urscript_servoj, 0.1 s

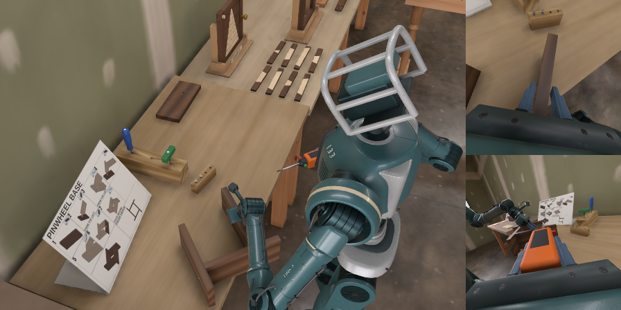R joints -58 8 29 122 -53 67 -110, 205 -240 976, 71 71 -1, 71 -71 0, 42. L joints 26 34 -59 119 28 -66 -159, 395 36 905, 40 -42 -81, -72 -70 1, 30. Torso joints 496. Base. Camera 7 1010 2240, 27 -65 -71, -93 -36 -2
servoj([-1.0037, 0.1342, 0.4994, 2.1219, -0.9213, 1.1674, -1.9231]) # right
rq_move(158) # right
servoj([0.4513, 0.6003, -1.0332, 2.0797, 0.4969, -1.1580, -2.7738]) # left
rq_move(186) # left
set_torso([0.496])
set_base([0.000, 0.000, 0.0000])

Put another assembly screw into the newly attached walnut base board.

servoj([-1.0024, 0.1339, 0.4989, 2.1194, -0.9199, 1.1690, -1.9250]) # right
rq_move(182) # right
servoj([0.5136, 0.6155, -1.0286, 2.1307, 0.5523, -1.2188, -2.7465]) # left
set_torso([0.497])
